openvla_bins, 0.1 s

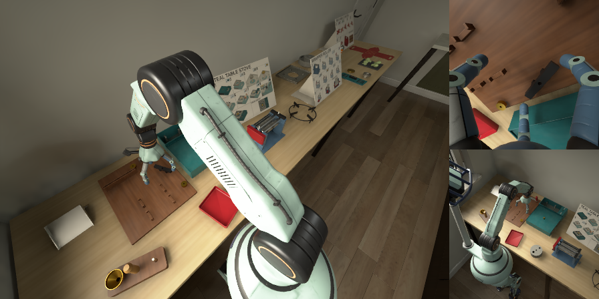R -299 92 745, -5 76 65, 32 -61 73, 120, tips 0 -68 147, 59 34 147, -59 34 147. Base. Camera 700, 0 -63 -78

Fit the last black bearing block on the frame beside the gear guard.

129 130 131 128 128 128 216 128 128 128 128 128 128 128 128 128 128 128 128
